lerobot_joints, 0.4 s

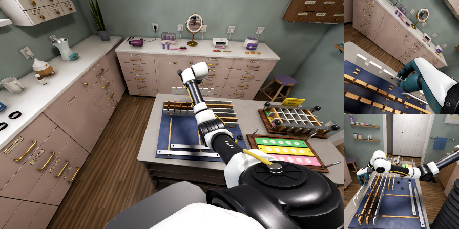R joints 43 21 68 0 -75 23, 628 -458 166, 4 -3 -100, 84 -53 5, 1, tips 15 38 125, 24 54 126, 6 54 125, -10 43 56, -22 42 51. Torso joints 433. Base. Head -26 48. Camera 74 -35 673, 59 -29 -75, -44 -90 0
{"j1.pos": 42.7, "j2.pos": 20.9, "j3.pos": 68.2, "j4.pos": 0.3, "j5.pos": -74.7, "j6.pos": 23.2, "grip.pos": 1, "thumb_x.pos": 15.0, "thumb_y.pos": 38.1, "thumb_z.pos": 124.6, "index_x.pos": 24.1, "index_y.pos": 53.6, "index_z.pos": 125.6, "middle_x.pos": 5.8, "middle_y.pos": 54.5, "middle_z.pos": 124.9, "ring_x.pos": -10.1, "ring_y.pos": 43.1, "ring_z.pos": 55.8, "little_x.pos": -21.8, "little_y.pos": 41.6, "little_z.pos": 51.4, "t1.pos": 432.7, "forward.pos": 0.0, "left.pos": 0.0, "turn_left.pos": 0.0, "pan.pos": -25.9, "tilt.pos": 48.0}

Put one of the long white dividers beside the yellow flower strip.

{"j1.pos": 42.6, "j2.pos": 20.8, "j3.pos": 68.5, "j4.pos": 0.2, "j5.pos": -74.8, "j6.pos": 23.2, "grip.pos": 0, "thumb_x.pos": 17.2, "thumb_y.pos": 55.7, "thumb_z.pos": 118.3, "index_x.pos": 21.6, "index_y.pos": 45.2, "index_z.pos": 122.6, "middle_x.pos": 5.4, "middle_y.pos": 46.9, "middle_z.pos": 121.1, "ring_x.pos": -10.2, "ring_y.pos": 43.4, "ring_z.pos": 55.5, "little_x.pos": -21.2, "little_y.pos": 40.7, "little_z.pos": 52.1, "t1.pos": 432.7, "forward.pos": -60.3, "left.pos": -20.9, "turn_left.pos": -11.0, "pan.pos": -25.9, "tilt.pos": 48.0}
